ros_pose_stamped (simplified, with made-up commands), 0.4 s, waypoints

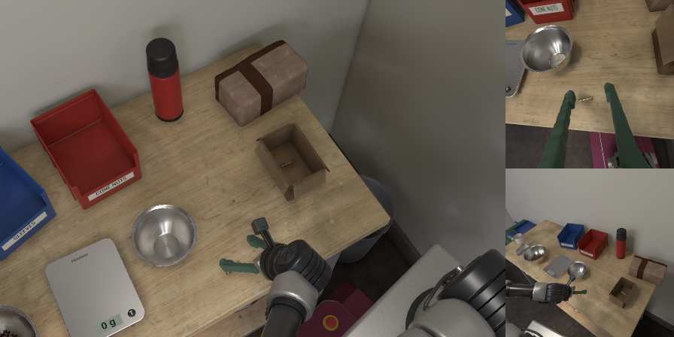R 430 133 66, 56 1 -83, 2 -100 0, 60. Camera 120 450 1271, 32 -34 -88, -68 -73 4
pose: {position: {x: 0.4297, y: 0.1334, z: 0.0664}, orientation: {x: -0.956, y: -0.010, z: -0.293, w: 0.003}}
gripper: {position: 0.0601}

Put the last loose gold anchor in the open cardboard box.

pose: {position: {x: 0.4298, y: 0.1481, z: 0.0232}, orientation: {x: -0.959, y: -0.023, z: -0.284, w: 0.008}}
